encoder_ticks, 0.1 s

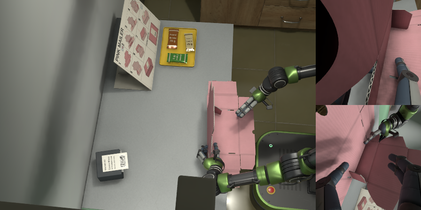R joints -13 -29 111 12 -51 -45, 405 -54 89, 66 68 -33, 7 38 92, 93, tips 0 -56 146, 12 54 147, -12 54 147. L joints 11 16 54 51 -98 -31, 566 109 43, 48 -78 -40, -87 -34 -36, 42, tips 0 74 146, 12 15 128, -12 15 124. Torso joints 697. Base. Camera 594 726 1831, 10 -41 -91, -99 -11 -6
1897,1723,3306,2182,1464,1539,93,0,-56,146,12,54,147,-12,54,147,2176,2229,2667,2624,931,1694,42,0,74,146,12,15,128,-12,15,124,697,0,0,2048

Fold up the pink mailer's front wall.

1640,1671,3349,1992,1445,2013,92,0,-55,146,12,54,146,-12,54,146,2173,2214,2679,2594,961,1665,48,0,83,142,12,20,123,-12,17,123,696,0,0,2048
